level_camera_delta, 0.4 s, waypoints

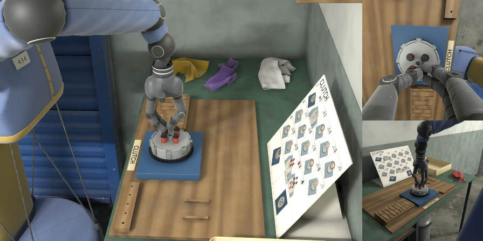R -71 878 1297, 0 100 0, -99 0 11, 0, tips 0 -11 176, 15 8 177, -15 10 178. Base. Camera 1805, -2 56 83, 100 3 0

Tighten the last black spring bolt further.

R498498497500593500501t500510495i500494497m500492497 B500500500
